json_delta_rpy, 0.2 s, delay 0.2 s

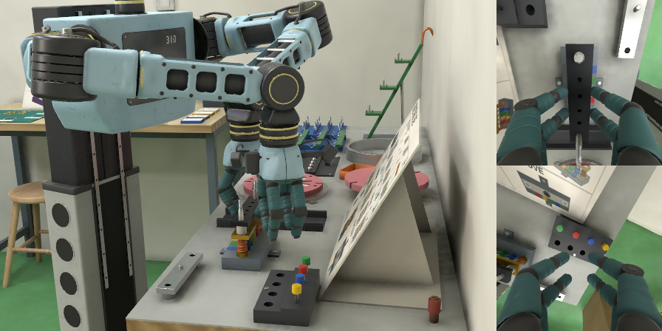R 526 -206 951, 0 1 -100, 69 -72 0, 25, tips 19 -21 130, 19 20 130, -19 20 130, -19 -19 130. L 368 -57 915, 0 0 -100, -94 -34 0, 28, tips 18 22 130, 19 -22 131, -19 -22 131, -19 23 130. Base. Camera 1009 -1029 1302, -53 81 -25, 84 54 -4

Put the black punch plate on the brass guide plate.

{"right": {"position": {"x": 4.2, "y": 15.0, "z": -15.2}, "rotation": {"roll": 0.1, "pitch": 0.2, "yaw": 20.4}, "grip": 0.14, "thumb": {"thumb_x": 0.0, "thumb_y": 1.2, "thumb_z": 0.4}, "index": {"index_x": 0.0, "index_y": -2.4, "index_z": 0.2}, "middle": {"middle_x": 0.0, "middle_y": -2.4, "middle_z": 0.2}, "ring": {"ring_x": 0.0, "ring_y": 2.4, "ring_z": 0.2}}, "left": {"position": {"x": -10.7, "y": 29.7, "z": 12.4}, "grip": 0.39, "thumb": {"thumb_x": -0.1, "thumb_y": 1.9, "thumb_z": 0.5}, "index": {"index_x": 0.0, "index_y": -2.4, "index_z": 0.1}, "middle": {"middle_x": 0.0, "middle_y": -2.4, "middle_z": 0.1}, "ring": {"ring_x": 0.0, "ring_y": 1.8, "ring_z": 0.5}}}
